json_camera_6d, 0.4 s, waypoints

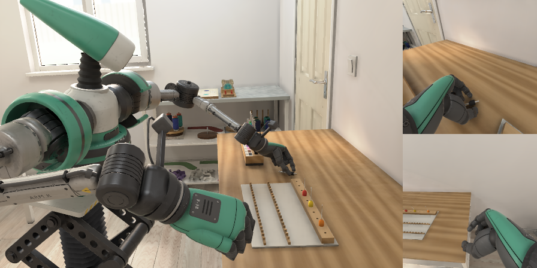R 45 158 566, 20 60 78, 96 3 -27, 13, tips 15 27 124, 15 67 126, 6 44 74, -10 41 66, -21 39 60. L 323 130 1290, 52 85 -11, -58 25 -78, 14, tips 15 -27 125, 15 -67 126, 7 -44 75, -10 -40 66, -21 -39 60. Base. Camera 522, -5 -96 -28
{"right": {"position": [0.045, 0.158, 0.566], "rotation": [0.184, -0.803, 0.568, 0.963, 0.030, -0.269], "gripper": 0.013, "thumb": [0.015, 0.027, 0.124], "index": [0.015, 0.067, 0.126], "middle": [0.006, 0.044, 0.074], "ring": [-0.010, 0.041, 0.066], "little": [-0.021, 0.039, 0.060]}, "left": {"position": [0.323, 0.130, 1.290], "rotation": [0.629, -0.467, -0.622, -0.579, 0.253, -0.775], "gripper": 0.014, "thumb": [0.015, -0.027, 0.125], "index": [0.015, -0.067, 0.126], "middle": [0.007, -0.044, 0.075], "ring": [-0.010, -0.040, 0.066], "little": [-0.021, -0.039, 0.060]}, "base": [0.000, 0.000, 0.000]}

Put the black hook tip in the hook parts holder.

{"right": {"position": [0.045, 0.158, 0.566], "rotation": [0.184, -0.803, 0.567, 0.963, 0.030, -0.269], "gripper": 0.013, "thumb": [0.015, 0.027, 0.124], "index": [0.015, 0.066, 0.125], "middle": [0.006, 0.044, 0.074], "ring": [-0.010, 0.041, 0.066], "little": [-0.021, 0.039, 0.060]}, "left": {"position": [0.324, 0.140, 1.293], "rotation": [0.628, -0.467, -0.622, -0.578, 0.254, -0.775], "gripper": 0.014, "thumb": [0.015, -0.027, 0.124], "index": [0.015, -0.067, 0.125], "middle": [0.007, -0.043, 0.074], "ring": [-0.010, -0.040, 0.065], "little": [-0.022, -0.039, 0.059]}, "base": [0.000, 0.000, 0.000]}
